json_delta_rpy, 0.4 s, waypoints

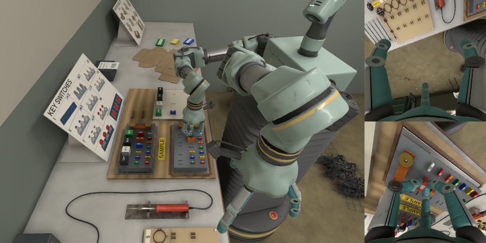R 419 -2 70, 0 0 -100, 14 99 0, 2, tips 0 -13 144, 3 5 145, -6 5 143. L 430 439 353, 0 0 -100, 0 -100 0, 142, tips 0 82 147, 71 -41 147, -71 -41 147. Base. Camera 617 605 754, -17 -69 -70, -98 21 4

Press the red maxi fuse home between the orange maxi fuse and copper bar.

{"right": {"position": {"x": -0.3, "y": -0.7, "z": -21.2}, "rotation": {"roll": -0.1, "pitch": 0.1, "yaw": 0.0}, "grip": 0.33, "thumb": {"thumb_x": 0.0, "thumb_y": 33.9, "thumb_z": -26.0}, "index": {"index_x": -37.0, "index_y": -25.1, "index_z": -48.0}, "middle": {"middle_x": 35.8, "middle_y": -22.5, "middle_z": -42.3}}, "left": {"position": {"x": 0.2, "y": 0.0, "z": -0.1}, "rotation": {"roll": 0.1, "pitch": 0.0, "yaw": 0.0}}, "base": {"forward": 0.1, "left": 0.4, "turn_left": 0.0}}
